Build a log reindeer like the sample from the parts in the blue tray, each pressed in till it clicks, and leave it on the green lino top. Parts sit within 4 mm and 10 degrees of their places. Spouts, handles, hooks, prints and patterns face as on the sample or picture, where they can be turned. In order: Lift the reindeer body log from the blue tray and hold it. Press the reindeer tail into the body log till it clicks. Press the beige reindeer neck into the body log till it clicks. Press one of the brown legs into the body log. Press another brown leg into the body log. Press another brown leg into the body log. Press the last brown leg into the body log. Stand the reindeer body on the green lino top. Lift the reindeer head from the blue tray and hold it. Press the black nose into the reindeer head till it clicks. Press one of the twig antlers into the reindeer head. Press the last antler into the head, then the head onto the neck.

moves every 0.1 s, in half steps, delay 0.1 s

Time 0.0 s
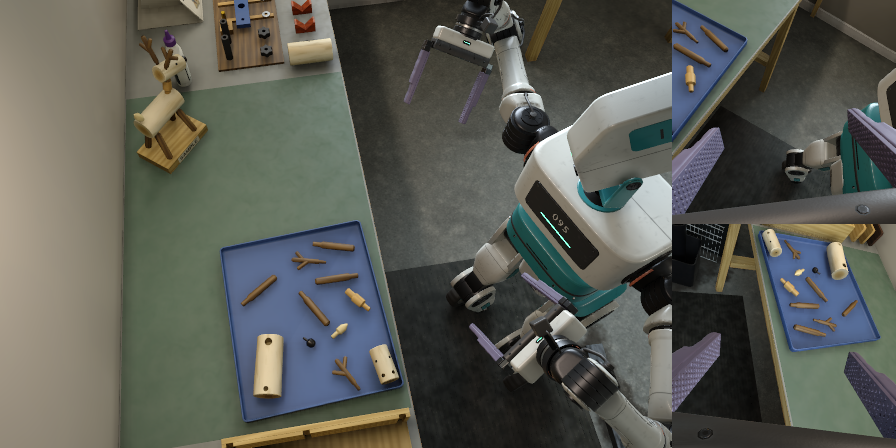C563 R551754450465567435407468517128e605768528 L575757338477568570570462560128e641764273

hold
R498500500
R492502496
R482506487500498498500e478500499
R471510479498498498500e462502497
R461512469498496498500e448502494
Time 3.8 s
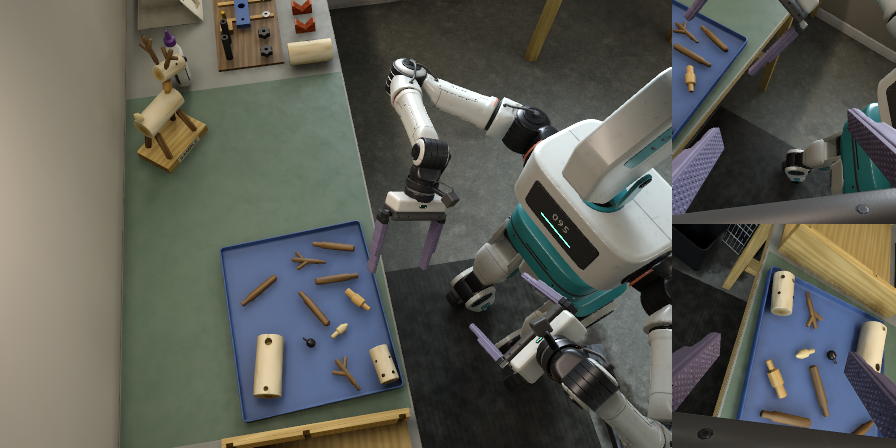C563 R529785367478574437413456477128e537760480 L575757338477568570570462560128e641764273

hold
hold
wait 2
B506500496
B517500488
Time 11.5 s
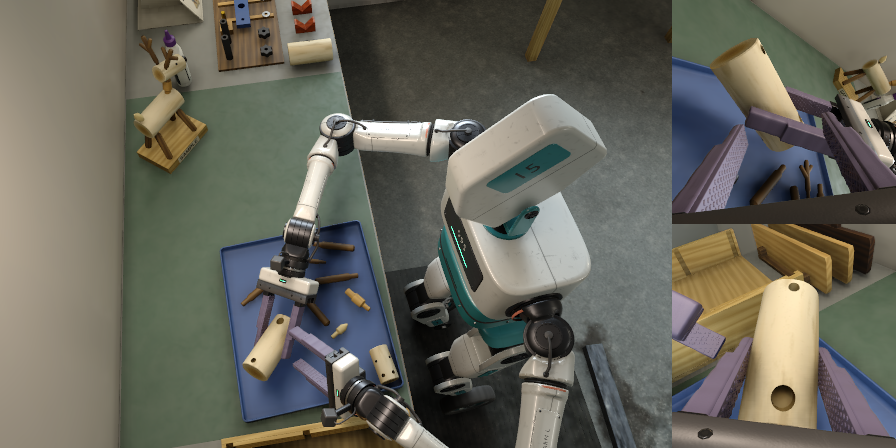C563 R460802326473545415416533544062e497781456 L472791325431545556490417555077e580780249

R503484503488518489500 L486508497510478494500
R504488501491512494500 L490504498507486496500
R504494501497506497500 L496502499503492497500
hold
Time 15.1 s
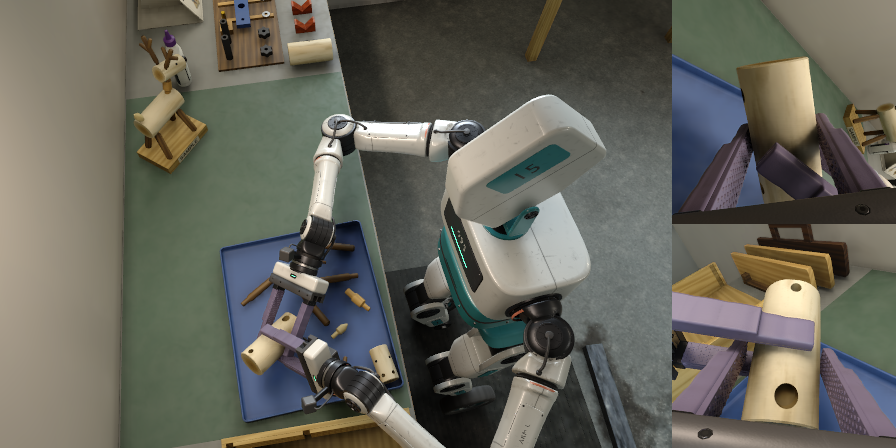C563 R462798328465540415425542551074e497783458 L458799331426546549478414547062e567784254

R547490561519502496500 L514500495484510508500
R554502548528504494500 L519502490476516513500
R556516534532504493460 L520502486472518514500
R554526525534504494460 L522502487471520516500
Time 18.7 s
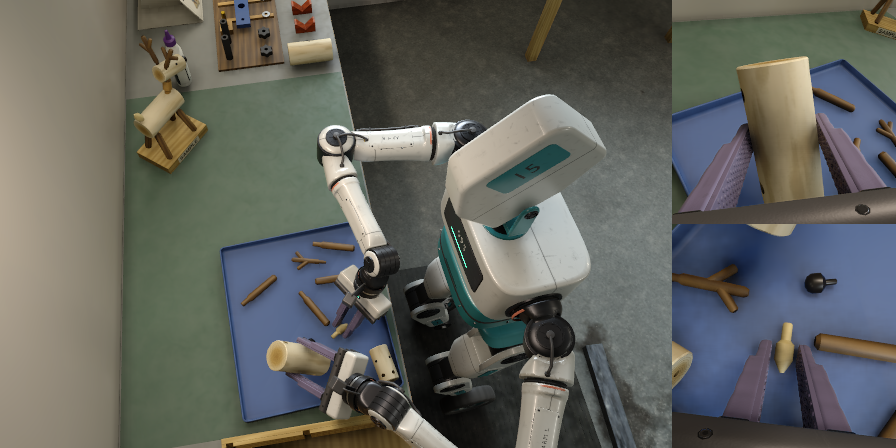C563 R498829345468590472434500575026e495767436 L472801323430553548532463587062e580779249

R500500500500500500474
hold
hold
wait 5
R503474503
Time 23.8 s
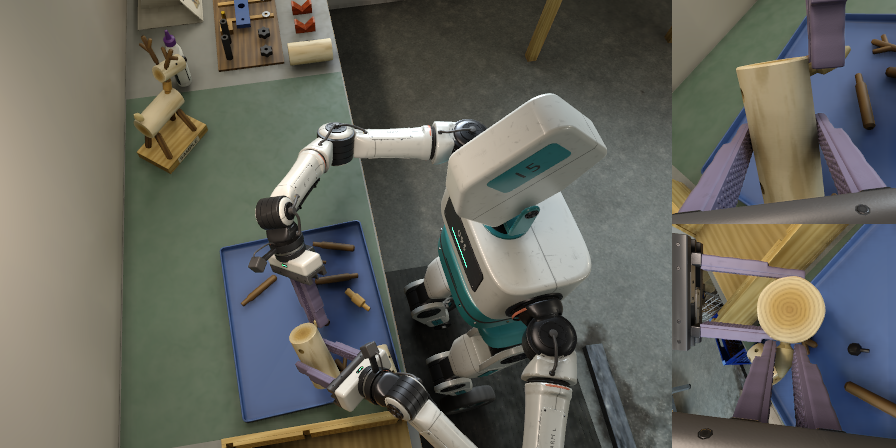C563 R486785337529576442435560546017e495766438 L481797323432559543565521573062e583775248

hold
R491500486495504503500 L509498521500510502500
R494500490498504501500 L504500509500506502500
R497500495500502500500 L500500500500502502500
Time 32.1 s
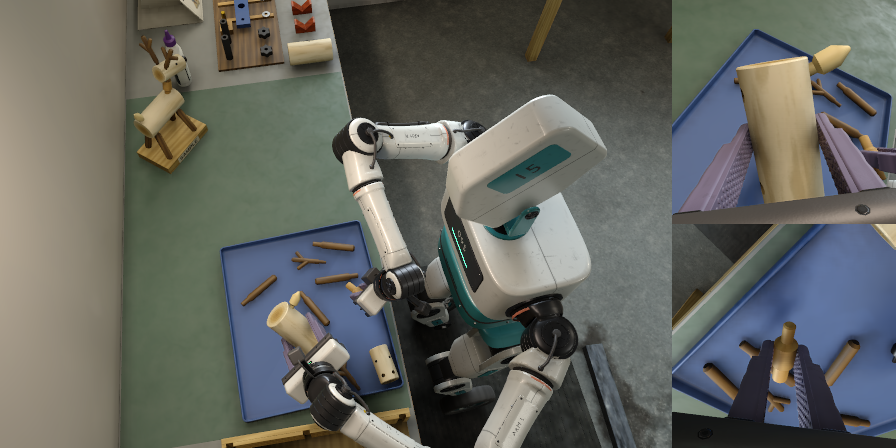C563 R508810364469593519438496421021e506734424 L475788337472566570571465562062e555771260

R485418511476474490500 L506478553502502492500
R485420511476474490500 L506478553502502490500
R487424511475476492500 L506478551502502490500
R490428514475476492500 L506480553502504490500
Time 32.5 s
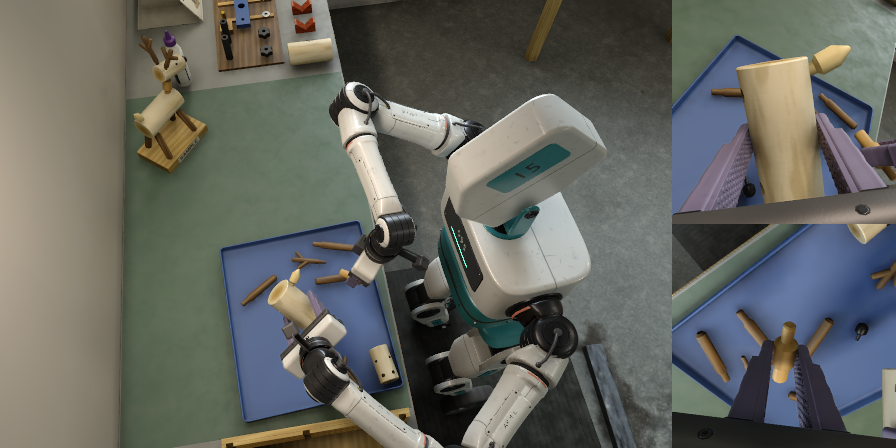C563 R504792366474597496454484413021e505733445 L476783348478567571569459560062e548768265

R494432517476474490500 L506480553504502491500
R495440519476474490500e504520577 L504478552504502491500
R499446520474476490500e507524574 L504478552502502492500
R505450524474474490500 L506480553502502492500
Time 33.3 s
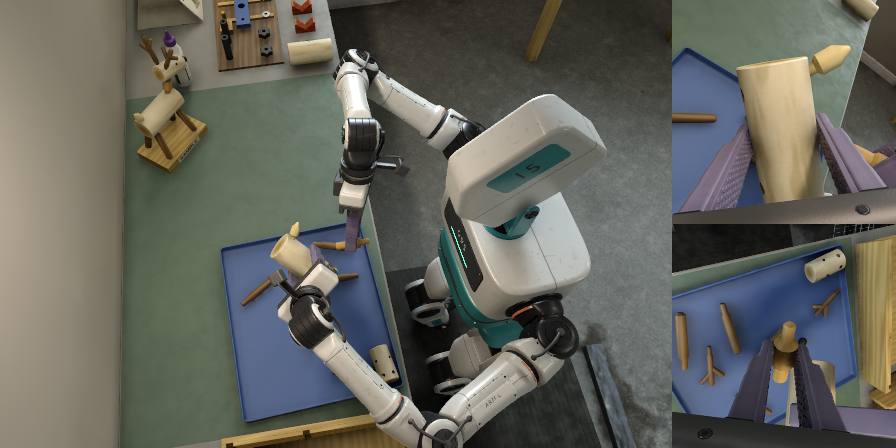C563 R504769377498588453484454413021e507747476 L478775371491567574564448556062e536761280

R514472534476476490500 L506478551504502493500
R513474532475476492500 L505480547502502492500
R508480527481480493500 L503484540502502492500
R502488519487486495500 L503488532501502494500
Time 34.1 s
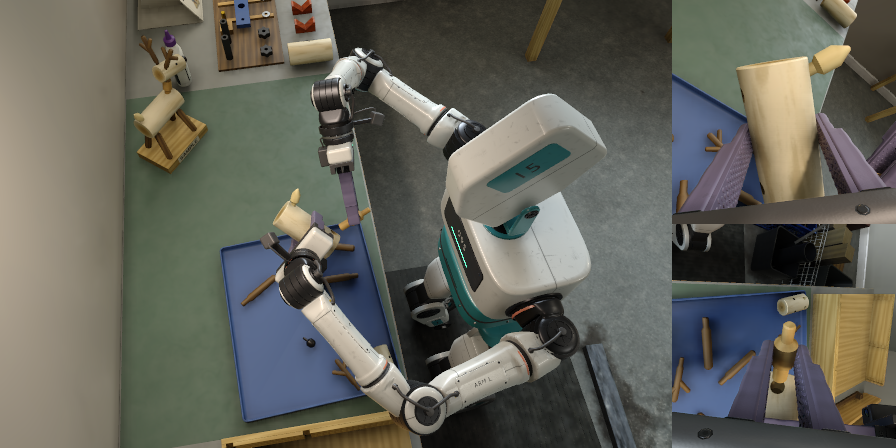C563 R504763385519575436498435424021e510758485 L479769385498566575561441553062e531758290

hold
hold
R498502500
R495502497502502499500
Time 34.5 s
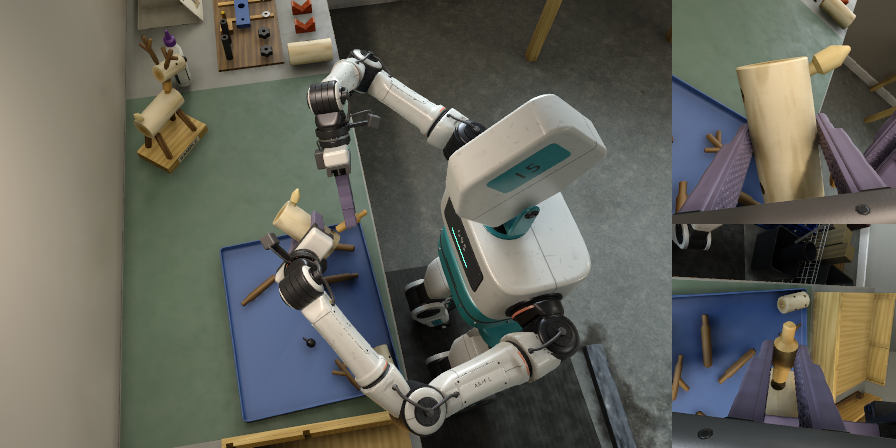C563 R504763385518575436499435424021e510758485 L479769385498566575561441553062e531758290

R495502497
R495502497
R497504497
R495504497
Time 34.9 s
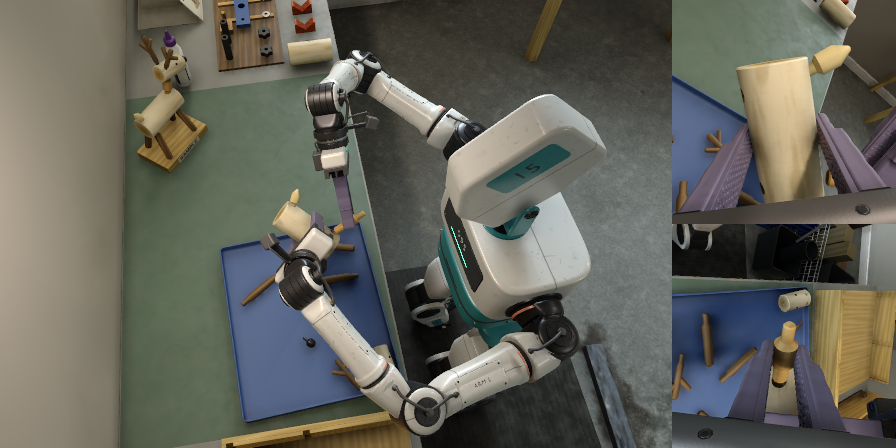C563 R502764384518575437497436423021e509758484 L479769385498566575561441553062e531758290

R491506496
R489506495
hold
R498502500
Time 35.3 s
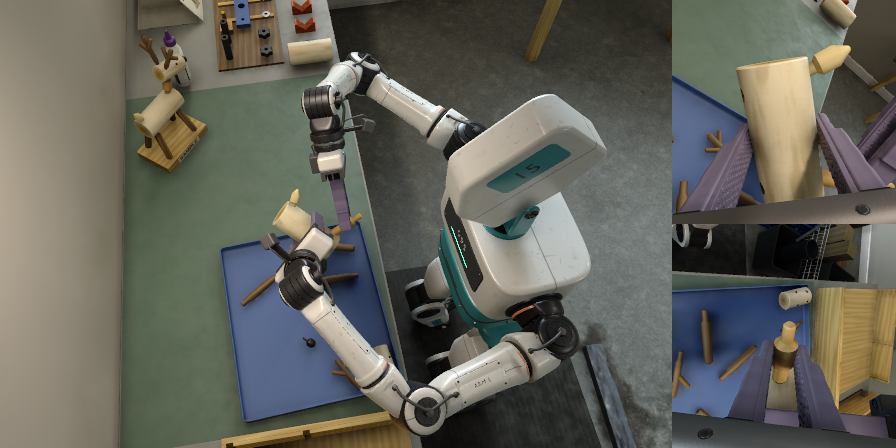C563 R501765383519575437498436423021e509758483 L479769385498566575561441553062e531758290

hold
hold
R493506496e500494498 L502498500500500498500
R483510494 L505496503
R483510494500502500500 L511492507501502496500
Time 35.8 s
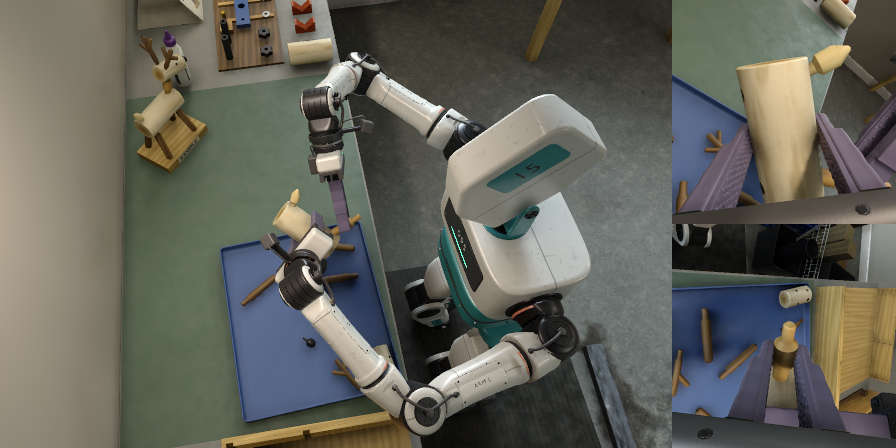C563 R499766383519575437498436423021e509758483 L480769385498566575560441553062e531758290

R483508494500504502500 L516488510503502495500
R479510495501506504500 L525484516504502493500
R475514494501508504500 L530480520504502491500
L532480522
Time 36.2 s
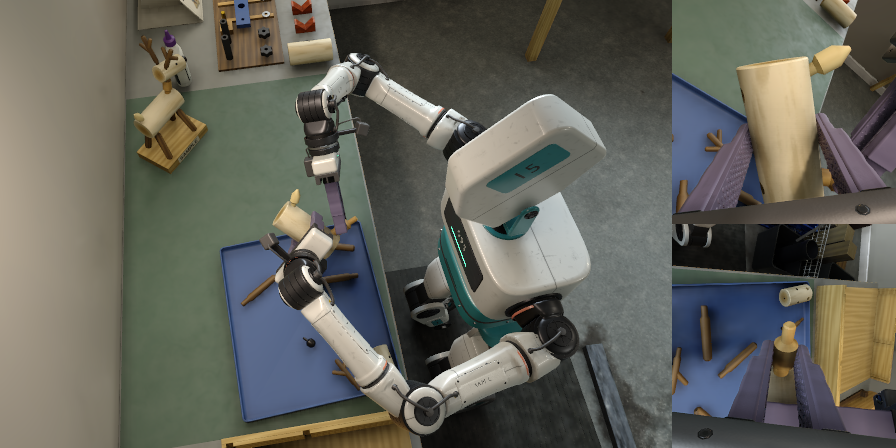C563 R498766382520575437498436423021e508758483 L479769385498566575561441554062e531758290

hold
hold
hold
R483510494501508504500 L519486513503502495500
R492504498501504502500 L509492506503500497500
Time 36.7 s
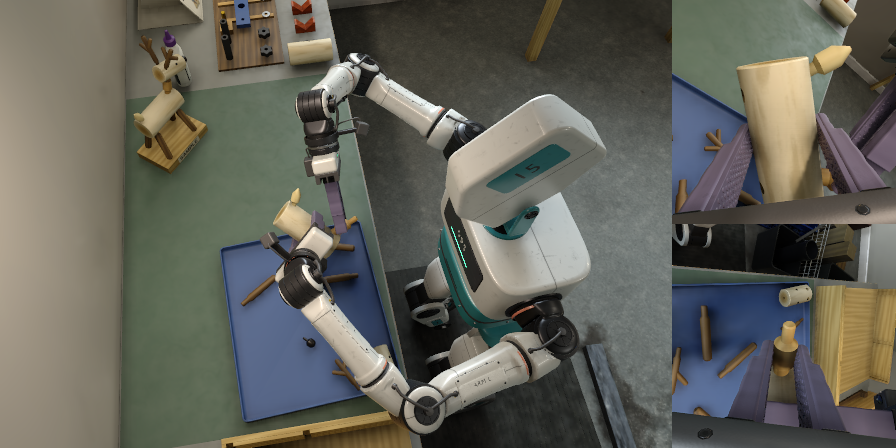C563 R499766382520575436498436424021e508758483 L480769385498566575561441553062e531758290

R500500500502502500500 L502498500502500499500
R504498501500500498500 L495502495500498500500
R506498501
R506498501
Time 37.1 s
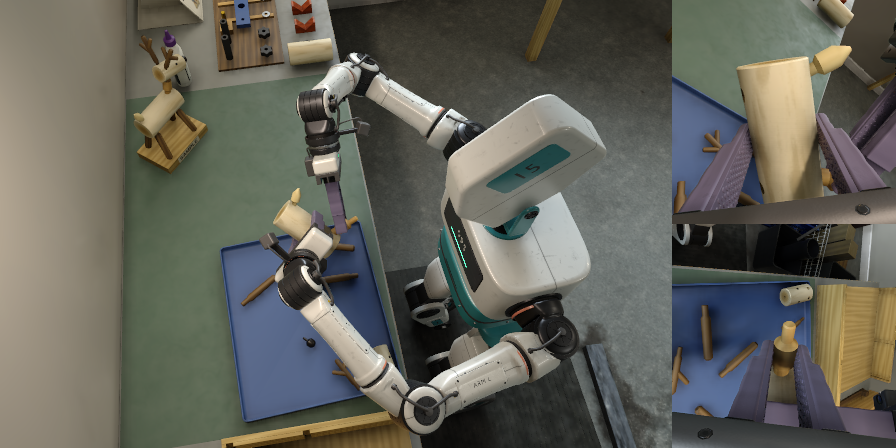C563 R499766382519575437498436423021e508758483 L480769385499565576561440552062e531758290

L493502496499498504500
hold
L493502494
R506498501500500498510
R504498501500500498509 L495500497
R502498500 L497498497500498502500
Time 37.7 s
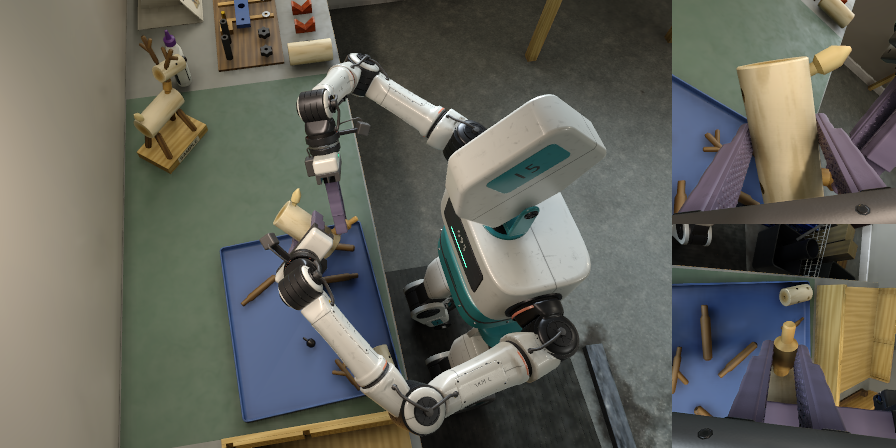C563 R499766382519575437498436423021e508758483 L480769385499566576561440553062e531758290

hold
hold
R500500500500502500500
R500500500
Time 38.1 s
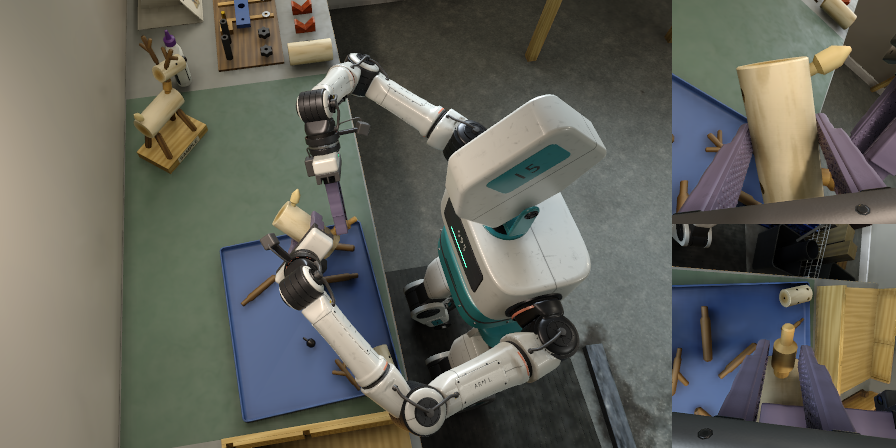C563 R499766382519575437498436423030e508758483 L479769385498566575561441553062e531758290

hold
hold
R502478517
R499462537 L498500500500500498500
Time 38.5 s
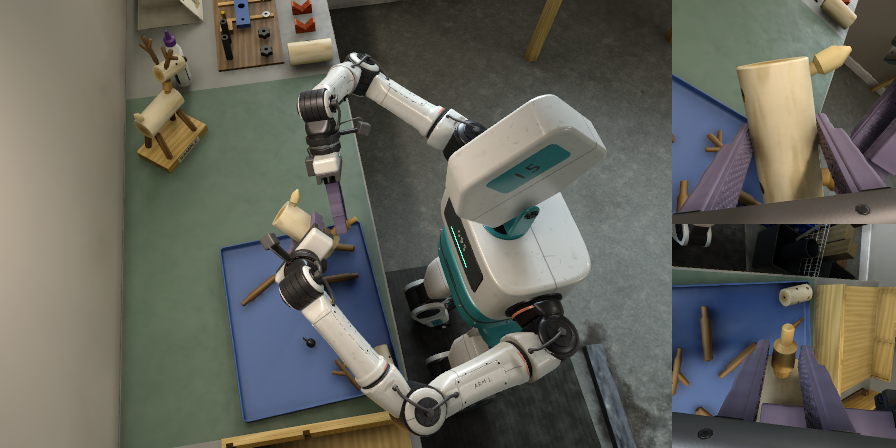C563 R499766383519575437497436423030e509758483 L479769385498566575561441553062e531758290

R481478553502496509500 L493500488504492491500
R457508559504492515500 L483500475506484483500
R437536557507492520500 L474498465507478479500
R430552553508492525504e513516522 L470500462508476475500
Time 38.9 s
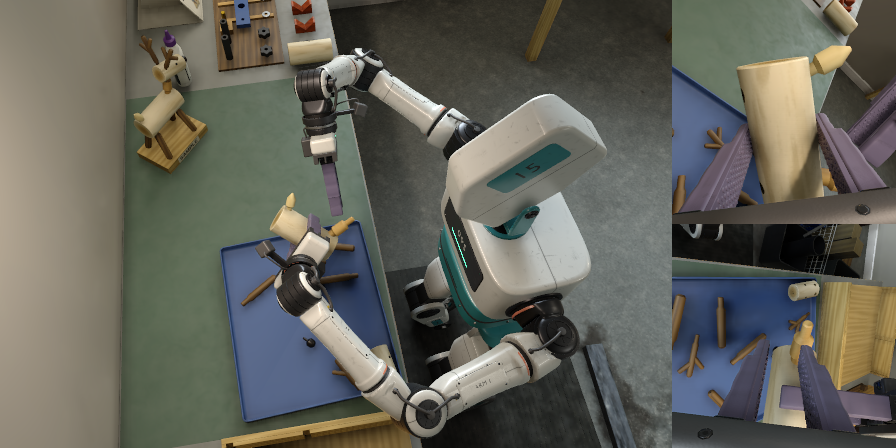C563 R494762393516577438503437423030e511758486 L478769383497564577553436555062e532759288

R428560552508490527500e512516519 L471500460510476476500
R426558550508490525500e510522517 L471500460510476476500
R428558544508492525500e507520512 L471498460510474476500
R431558537508492527500e511516515 L471498460508474475500
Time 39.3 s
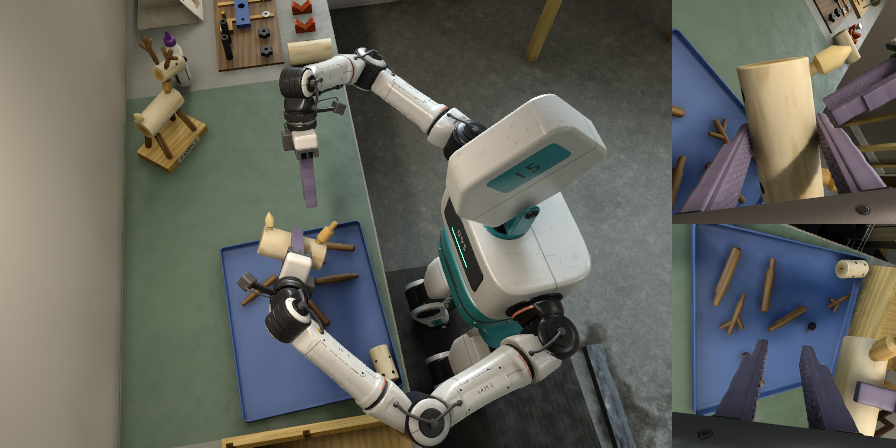C563 R477776405504583444522444420034e514763491 L470769373494559581527423558062e534761284

R440554529508490527500e509516513 L471498460508476475500
R444552519508490527500 L471500460510476476500
R449552508506492524500 L469502459510474476500
R456548495506492524500 L469500459510474476500
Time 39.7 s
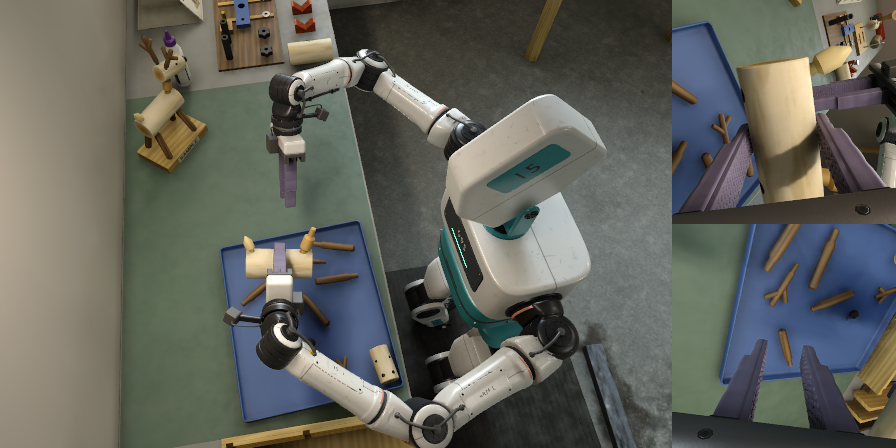C563 R465787411493585448536453419034e515766493 L465769365490555583504417556062e535762282

R463546485508490527500 L471498460508476475500
R467544474508490527500 L471500458508476475500
R475542461506492526500 L471500460510474476500
R479540450506492526500 L469500459510474476500
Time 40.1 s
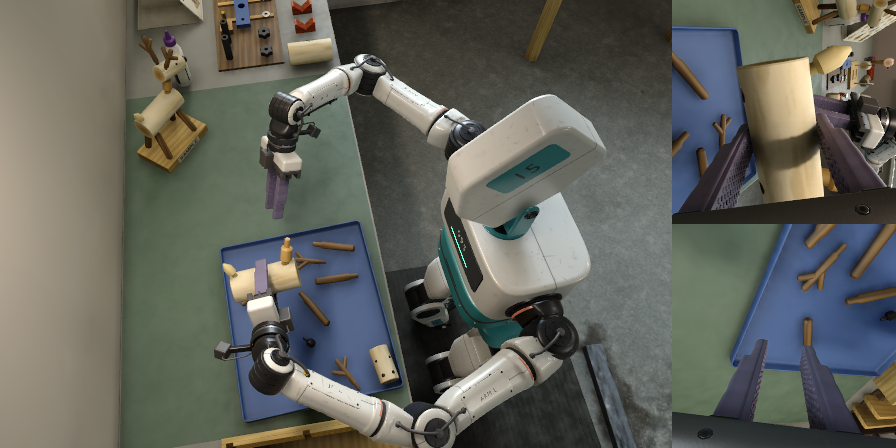C563 R456797408481585451549466420034e514770492 L458769356484552584478415548062e536762281

R486538439506492524500 L471498460510476476500
R490538432506490524500 L471500460508476475500
R491536428506490526500 L469502458508474475500
R493536426506492526500 L471500460510474476500
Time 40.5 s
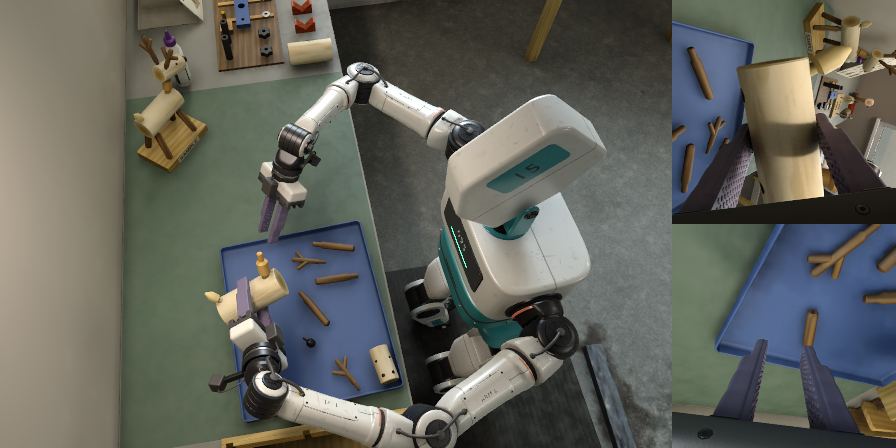C563 R452807393467582454561482423034e509774486 L450770346477549584451420534062e536762280

R494532431506492524500 L472498462510476478500
R495528437505492520500 L474498465507480479500
R495524452504494515500 L480500472506484485500
R496518464503496513500 L486500482505488489500
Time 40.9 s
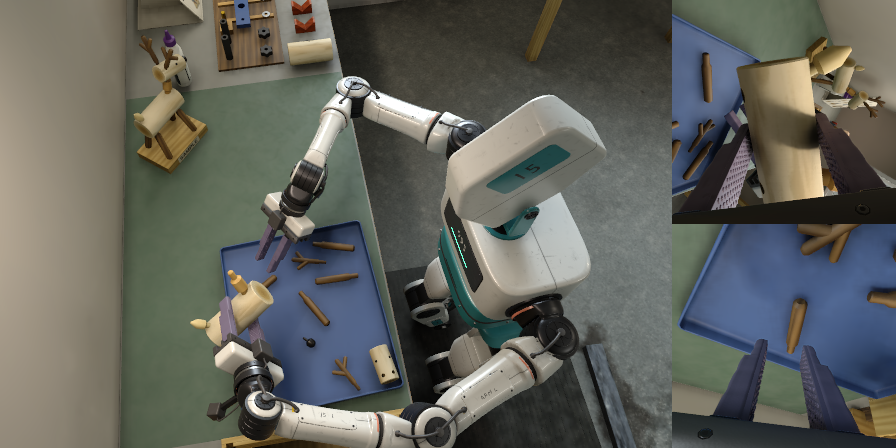C563 R451814378456578456568496426034e504776477 L444770338471548583433428519062e535760282

R498508481 L493500488
hold
hold
hold
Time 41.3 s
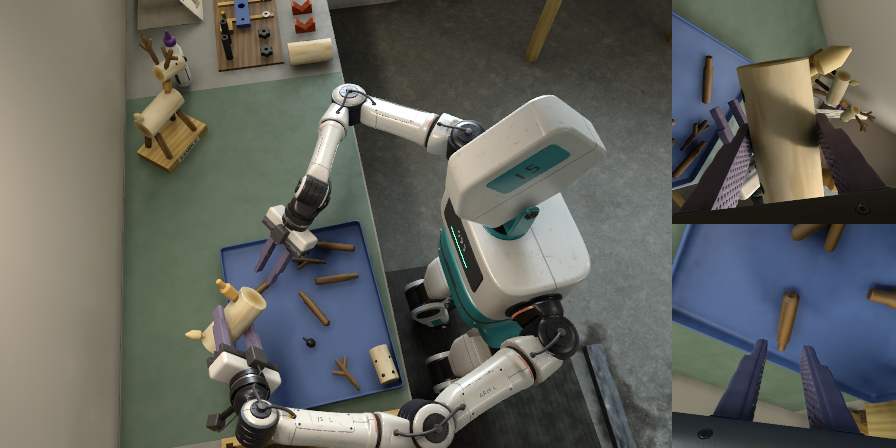C563 R450815375453577456569500427034e503777475 L443770336470548582430430515062e535760282

R494520492
R487538487
R485544484
R487538487
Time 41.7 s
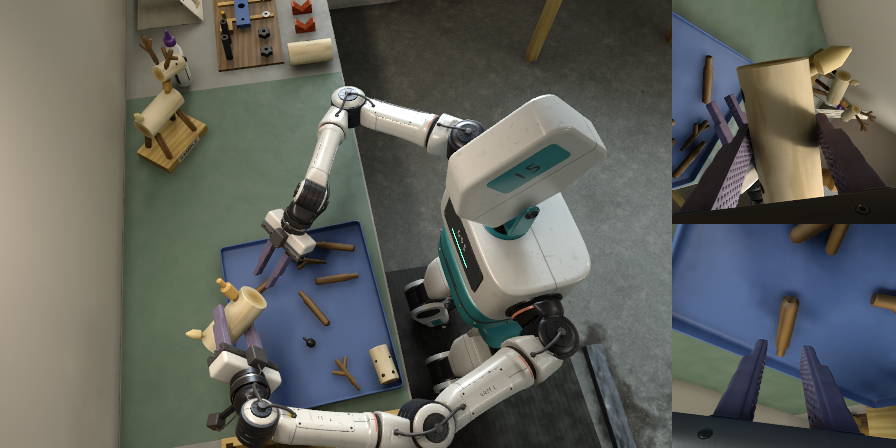C563 R448821373453577456569500427034e502780473 L443770336470548582430430515062e535760282

R488534489
R490528491
R493518494
R497508497
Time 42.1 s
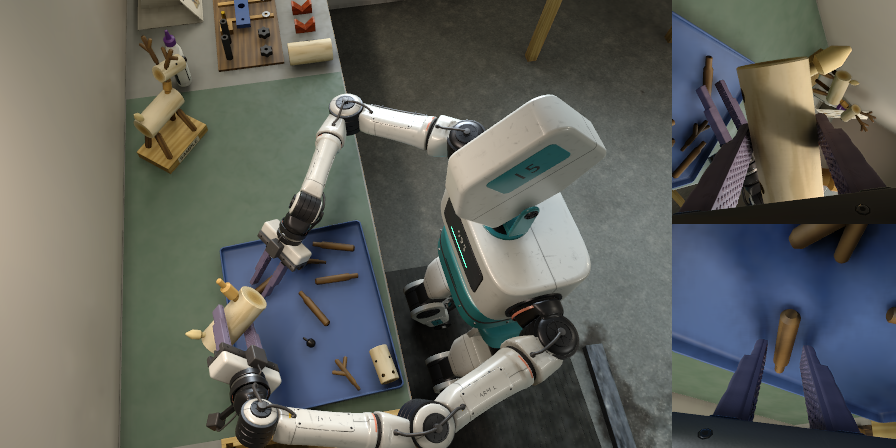C563 R446828371454577456569500427034e502783471 L443770336470548582430430515062e535760282

hold
hold
R500500500500498500466
hold
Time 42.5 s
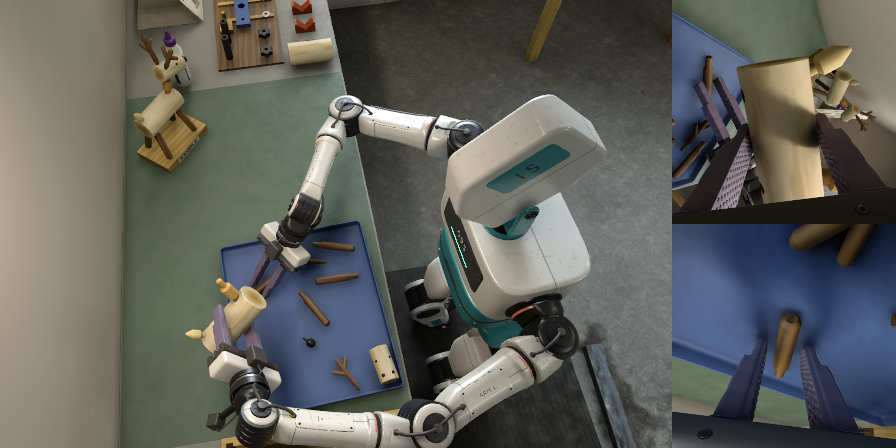C563 R446828370453577456569500427034e502783471 L443770336470548582430430515062e535760282

hold
hold
hold
hold
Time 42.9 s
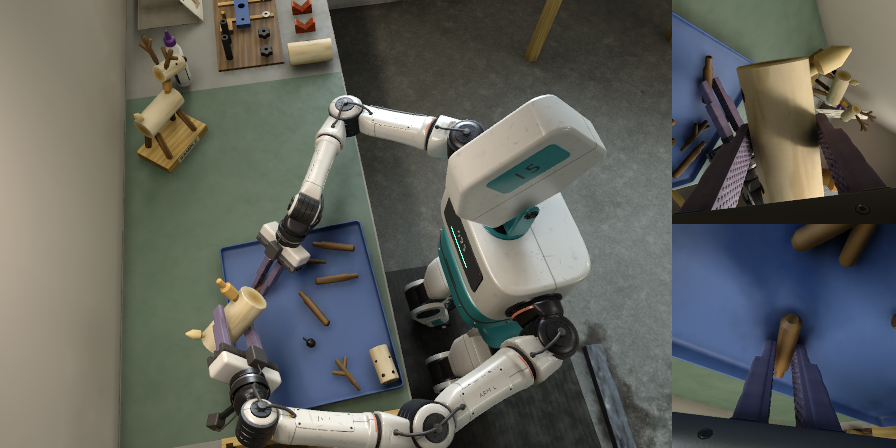C563 R446828370454577455569500428016e502783471 L443770336470548582430430515062e535760282

hold
hold
R505474503
R510448509500502500500 L501500502500498498500
R527434517498504500500 L502506509502496492500
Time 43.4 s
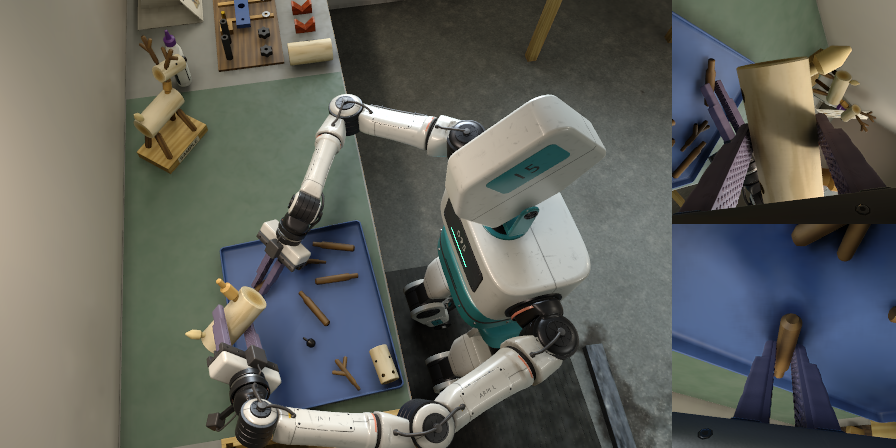C563 R447823371453577456569500427016e502781472 L443770336470548582430430515062e535760282

R543436527496506499500 L504516515504496484500
R559448535494508499500 L506526526506494477500
R567460539492510498500 L506530534507490471500
R568466535490512498500e526484545 L508532537508490469500
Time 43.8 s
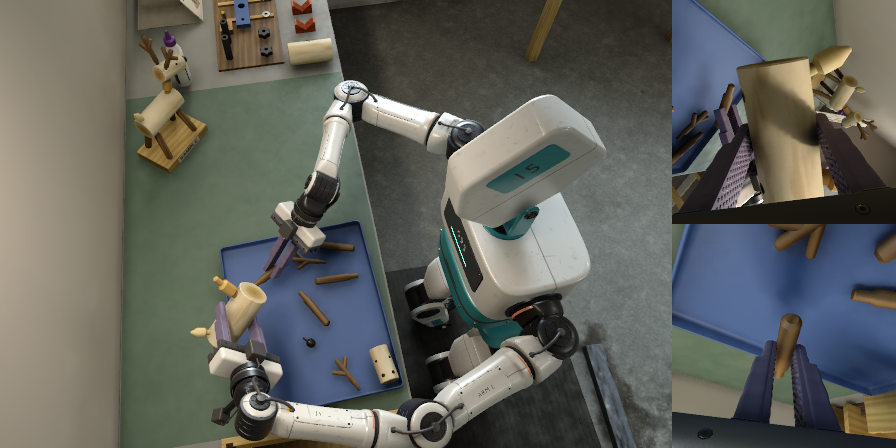C563 R457812377451575455565497424016e504777478 L444775340473549583421440510062e535761283

R561464527490512498500e522480536 L508534535508490467500
R550458514492512498500 L508534535508490467500
R540452504492512498500 L506532534509488469500
R527446490490510498500 L506532534509488469500
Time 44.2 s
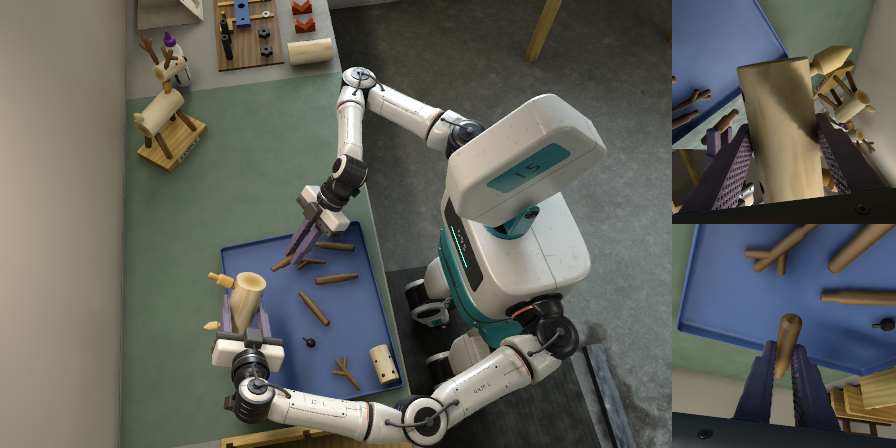C563 R470802382447572455557490418016e509772485 L445783350479550584407464498062e533765285

R515440479490510498500 L508534533508490467500
R509440473492512498500 L508532533508492469500
R503442472492510498500 L505528530507492473500
R498454475494508499500 L505520524505492479500
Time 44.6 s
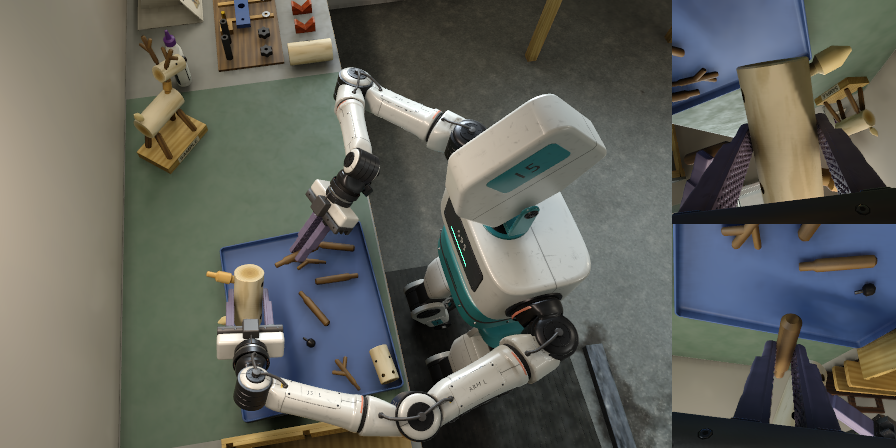C563 R472789377445570455550484415016e504766478 L447790357484550585401487490062e531768288

R491466479496506501500 L504514517504494484500
R482480481 L502506509
R473490483
R480498489498500500500 L500500500500500500500
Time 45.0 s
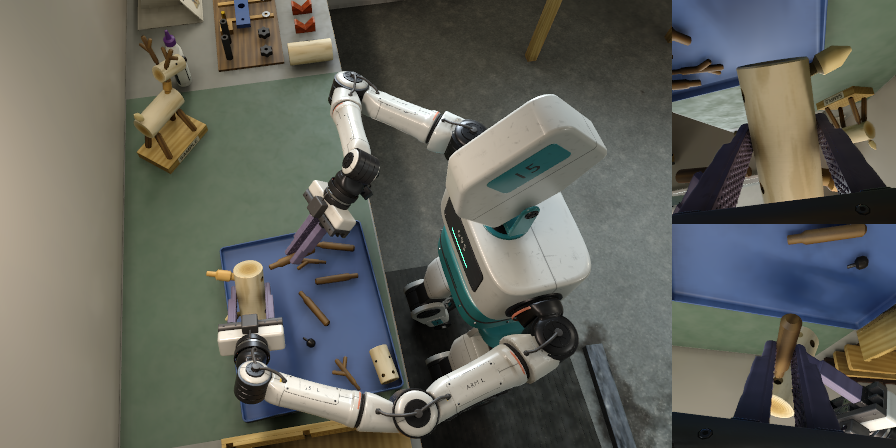C563 R468784373444569455547482414016e502764473 L447792359486549586401494487062e530769289

hold
hold
hold
R497500497
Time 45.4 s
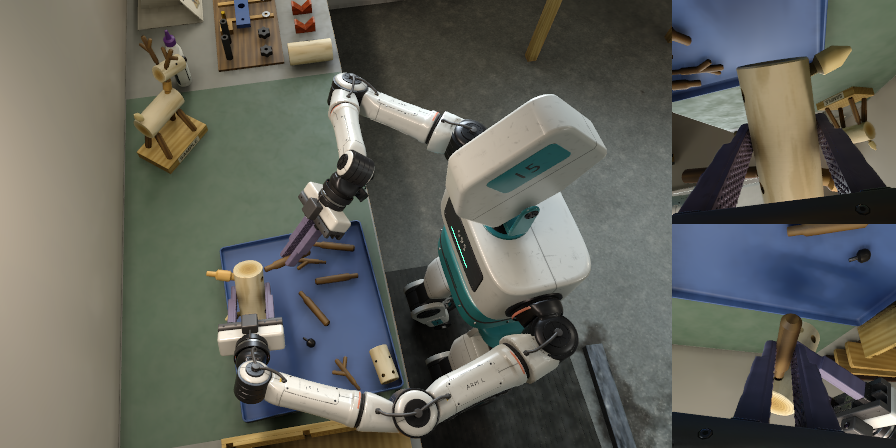C563 R468784372444569454547482414016e502764473 L447792359486549586401494487062e530769289

R493500494500502502500
R493500494
R495500497
R496498499
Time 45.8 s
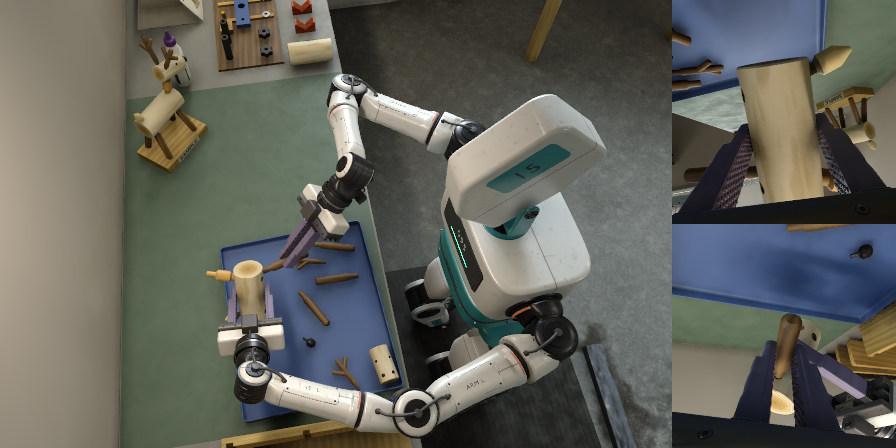C563 R466784371443568455547482413016e501764472 L447792359486549586401494487062e530769289

R496498499 L500498500
R493498496
R491498496
R493500496
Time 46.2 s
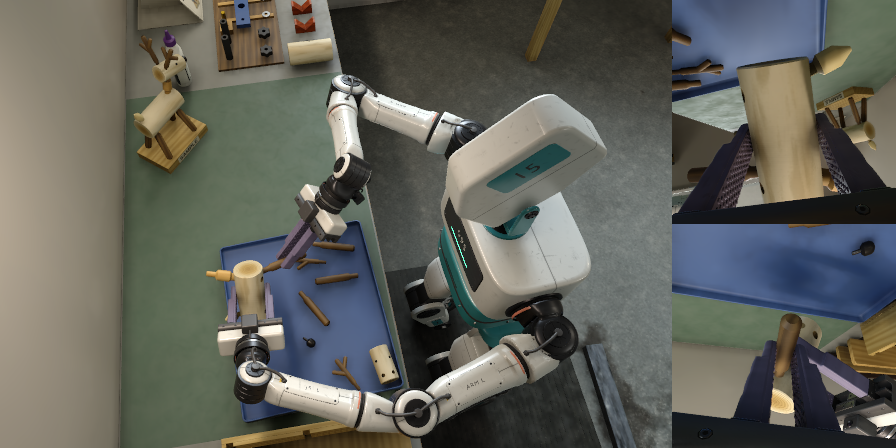C563 R465784370443568455547482413016e501764471 L447792359486549586401494487062e530769289

hold
hold
hold
R493498496 L503498503
R485496492 L507500506500502500500
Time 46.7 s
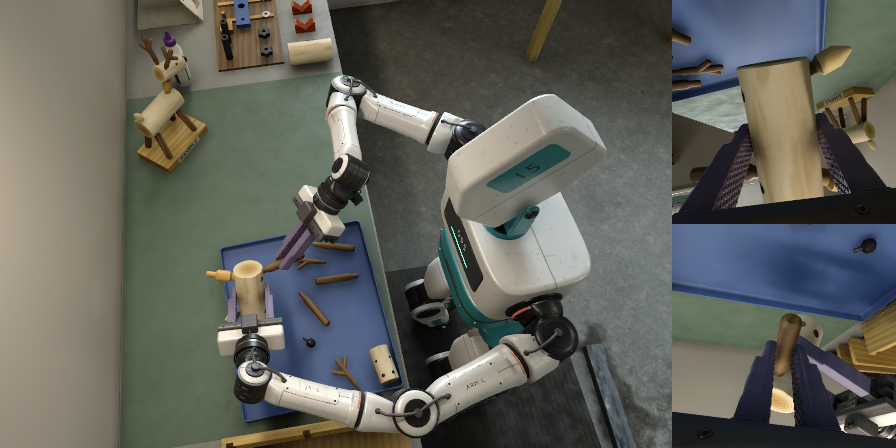C563 R464784370443568455547482413016e501764471 L447792359486549586401494487062e531769289

R482496491498502501500 L512502509500506500500
R481494493497502505500 L519502517500510502500
R477492494496502507500 L526502527497514503500
R473492493 L533502533498518501500
